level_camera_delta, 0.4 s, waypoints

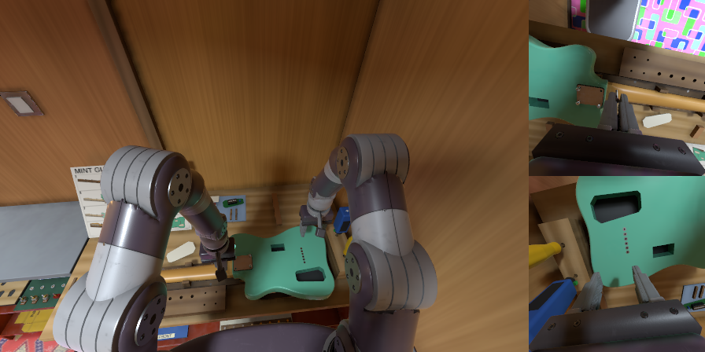R 164 684 431, 0 100 1, -99 0 -10, 54. L -132 694 314, -1 100 0, -100 -1 -10, 8. Base. Camera 845, 0 70 72, 100 0 0

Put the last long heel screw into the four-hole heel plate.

R500500500 L532507521500499499492 B500500500
